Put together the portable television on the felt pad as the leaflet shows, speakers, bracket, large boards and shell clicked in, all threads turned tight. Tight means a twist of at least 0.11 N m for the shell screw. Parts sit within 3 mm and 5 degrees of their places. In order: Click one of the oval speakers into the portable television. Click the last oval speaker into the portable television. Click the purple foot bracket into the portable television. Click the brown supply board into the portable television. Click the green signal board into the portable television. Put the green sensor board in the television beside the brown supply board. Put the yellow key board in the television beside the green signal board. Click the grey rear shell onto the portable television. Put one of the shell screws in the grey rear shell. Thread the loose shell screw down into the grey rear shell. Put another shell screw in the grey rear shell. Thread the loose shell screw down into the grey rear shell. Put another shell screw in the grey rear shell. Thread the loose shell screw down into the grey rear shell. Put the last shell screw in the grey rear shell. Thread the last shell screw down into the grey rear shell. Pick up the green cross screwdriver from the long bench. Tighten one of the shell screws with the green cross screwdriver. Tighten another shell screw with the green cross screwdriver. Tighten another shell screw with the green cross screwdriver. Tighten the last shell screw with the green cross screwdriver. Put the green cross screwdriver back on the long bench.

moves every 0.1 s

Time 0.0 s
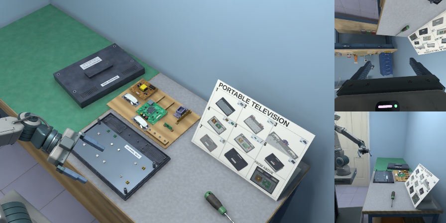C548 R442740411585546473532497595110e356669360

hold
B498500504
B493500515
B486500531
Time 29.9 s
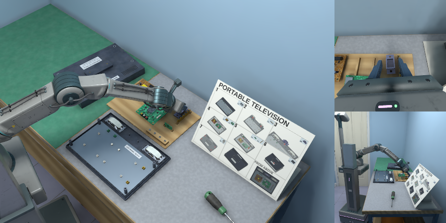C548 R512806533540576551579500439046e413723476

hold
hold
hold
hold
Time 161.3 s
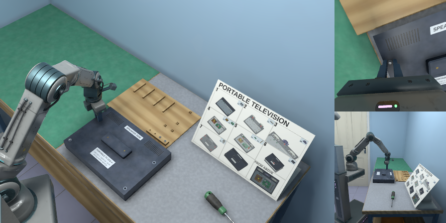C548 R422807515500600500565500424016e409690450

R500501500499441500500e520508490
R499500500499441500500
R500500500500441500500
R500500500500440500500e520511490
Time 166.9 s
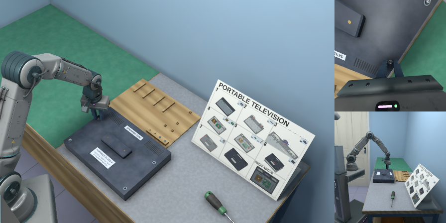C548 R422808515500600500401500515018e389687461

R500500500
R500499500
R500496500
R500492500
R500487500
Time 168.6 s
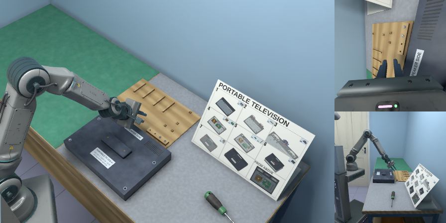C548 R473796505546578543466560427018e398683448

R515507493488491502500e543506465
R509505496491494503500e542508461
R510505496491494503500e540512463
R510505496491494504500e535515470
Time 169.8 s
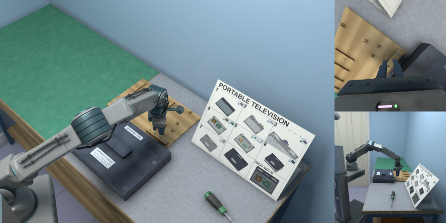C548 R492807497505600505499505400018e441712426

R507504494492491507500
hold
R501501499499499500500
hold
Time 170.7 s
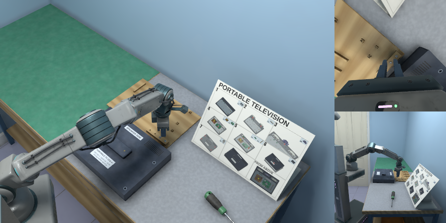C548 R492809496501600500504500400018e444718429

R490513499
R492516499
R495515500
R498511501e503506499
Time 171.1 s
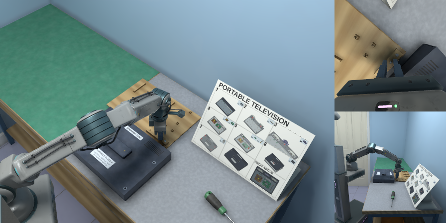C548 R489815496500600500504500400018e444719430

hold
R500502499
hold
hold
R500501499500500500482
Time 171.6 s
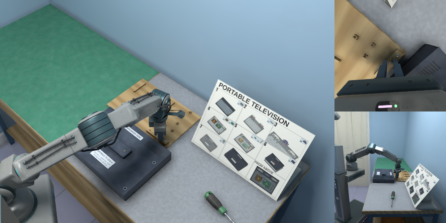C548 R489816496500600500504500400018e445720429

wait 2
R500501500
R500499500
R500496500
R500491500
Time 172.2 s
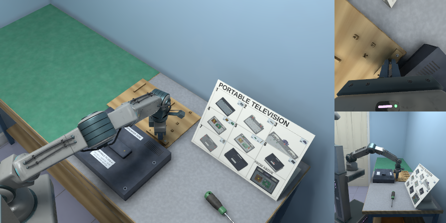C548 R489815496500600500504500400008e444720429

R500485500
R500481498500495500500
R499479495500487500500
R497480489500475500500e499491483
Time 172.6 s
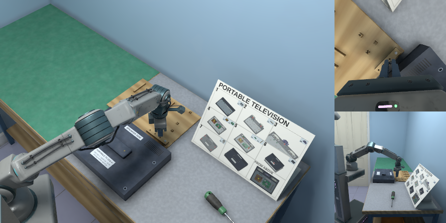C548 R489808495500600500512500401008e443716427

R496482483500461500500e501492476
R496483479500450500500e501493471
R495484477500445501500e501494470
R494487476500443501500e502497469
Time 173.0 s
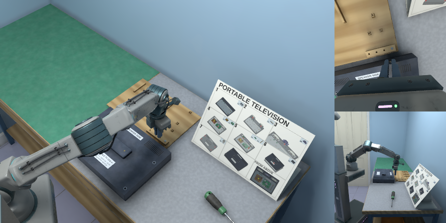C548 R487801487500600500569500428008e443713416

R495490476500443500500e502499469
R495495476500443500500e502502469
R495498476500442500500e503505470
R495500476500442500500e503507470
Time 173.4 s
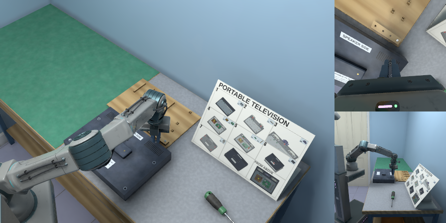C548 R485798477500600500600500501008e444713403

R495501476500443500500e502508471
R495502476500443500500e502510471
R495503476500442500500e501511471
R495503477500444500500e501511472
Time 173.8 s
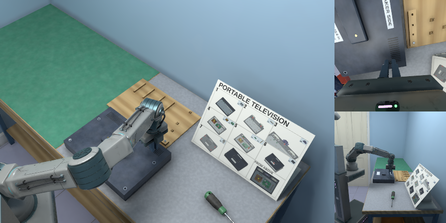C548 R484799467500600500568500573008e445717391

R495504478500446500500e500511474
R496503481500455500500e500510478
R497503486500467501500e500509484
R498501493500481500500e500505492
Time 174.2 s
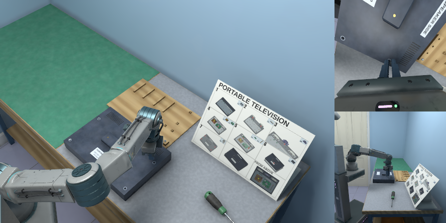C548 R482800459500600500511500599008e445721382

R499500498500492500500
hold
hold
hold
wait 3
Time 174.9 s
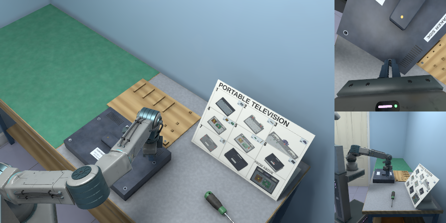C548 R482800459500600500504500600008e445721381

R503503499
R505507499499499500500
R505509499
R504509500
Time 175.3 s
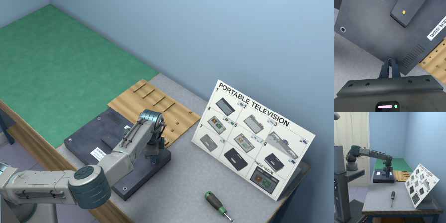C548 R484803458500600499503501600008e445723382

R502509499
R501510499
R500508500
R500506500
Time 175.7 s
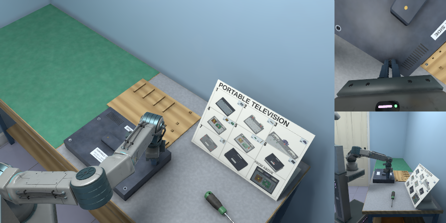C548 R484806458500600499503501600008e446724382

R500503500
hold
hold
R500501500500524499500e499497501
R500501500500547499500
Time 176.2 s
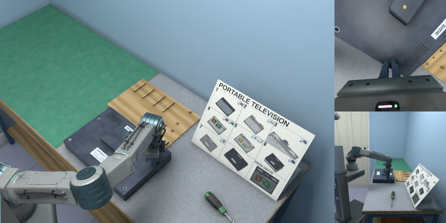C548 R484807458500600500514500599008e446724382

R500501500500559500500
R500501500500560500500e495484510
R499501499500560500500
R499501499500559500500e494485509
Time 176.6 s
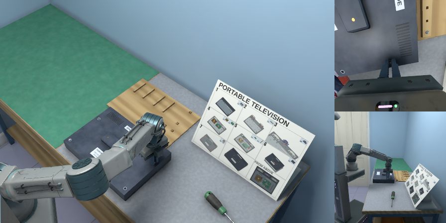C548 R484807458500600500583500555008e444718386

R499501499499560500500
R499501499499560500500e494484512
R499501499499560500500
R499501499500560500500e493485513
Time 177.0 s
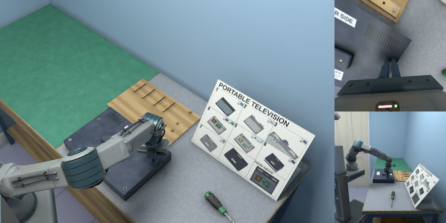C548 R484807458500600500597500475008e441711391

R498501499500560500500
R498501499500560500500e492486515
R498501499499559500500
R498501499500559501500e493487517
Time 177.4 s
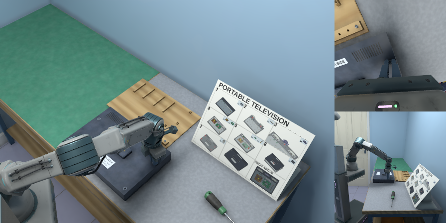C548 R484807458501600500545500411008e438704397

R498501499500560501500
R498501500500560500500e492488517
R498501500499560500500
R498501500500560500500
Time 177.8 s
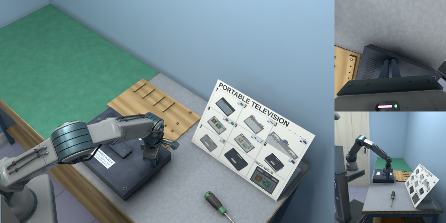C548 R484807458501600500463500407008e434699404

R498501500500560500500e492491518
R498501500500559500500
R499501500500559500500
R499501501500560500500e492493519
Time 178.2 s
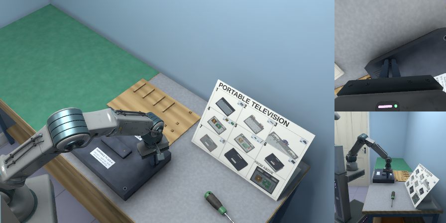C548 R484807458501600500406500466008e430695412

R499501501500560500500
R499501501500559500500
R499501501500559500500
R499501501500556500500e488495530
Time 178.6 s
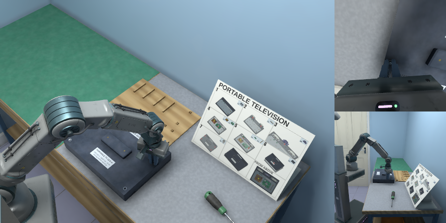C548 R484807458500600500412500548008e427693420

R500501501500536500500
R500501501500515500500
hold
hold
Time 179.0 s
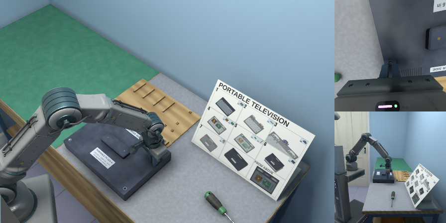C548 R484807458500600500433500574008e424692426

R500501501500499500510
R500501501500499500508
hold
hold
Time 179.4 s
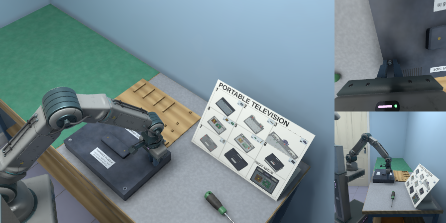C548 R484807458500600499432500574016e425692426

R500500499500495500500e498499503
R500499499500476500500e498499502
R500499500500455500500
R500499500500443500500
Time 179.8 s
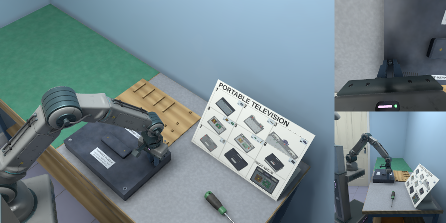C548 R484807458500600499413500549016e424692426

R500500499500440500500e508503481
R500500500500440501500
R500500500500441501500
R500500501500441500500e509505481
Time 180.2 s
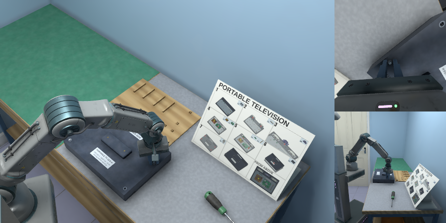C548 R484807458500600499406500467016e428693419

R500500500500440500500
R500500499500440501500
R500500500500441501500e509508480
R500500501501441500500
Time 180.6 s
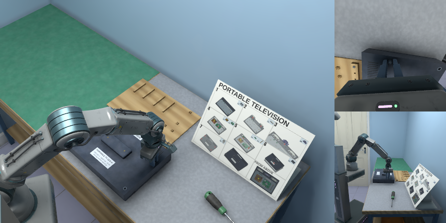C548 R484807458500600499462499408016e431696411

R499500500500440500500
R499500500500440501500e509511481
R500500501500440501500
R501501499500441501500e510513480
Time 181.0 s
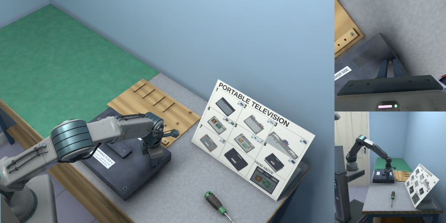C548 R484807458500600500544500410016e435700403

R500500500500441500500
R499500500500441500500e509514482
R499500500500440500500
R500501500500440500500e509516483
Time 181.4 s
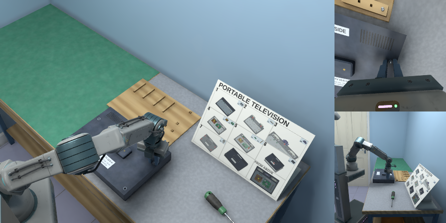C548 R484807458500600500596500473016e438705396

R500500501500440500500
R500500500500441501500e509517485
R500500500500441501500
R500500500500440500500e508518486
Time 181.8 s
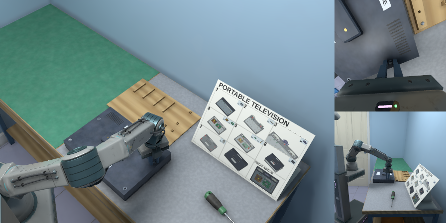C548 R484807458500600500584501554016e442712390

R500500500500440500500
R500500500500440500500
R500500500500444500500e506516490
R499500500500464500500
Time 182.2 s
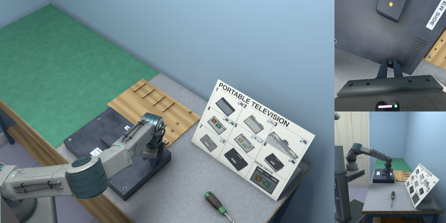C548 R484807458500600499516501599016e444719385

R500500499500486500500
R500500500
hold
R500500500500500500484
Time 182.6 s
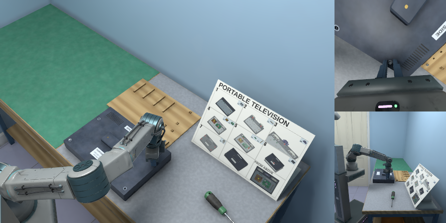C548 R484807458500600499504501600016e445720384

hold
hold
hold
R500500500500504500500
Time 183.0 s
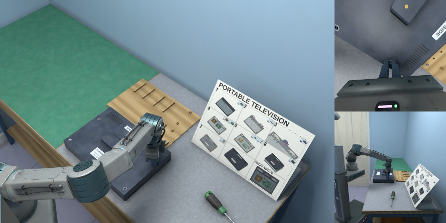C548 R484807458500600499504501600008e445720384

R499500500500524500500
R499500500500545500500e495488508
R499500500500557500500
R499500500500559500500e494485511
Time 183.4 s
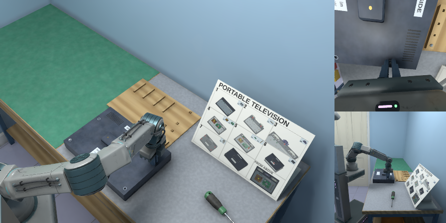C548 R484807458500600500562500579008e443716387

R499500500500560500500
R499500500500560500500e493484513
R499500500500560500500
R499500500500560500500e493485514
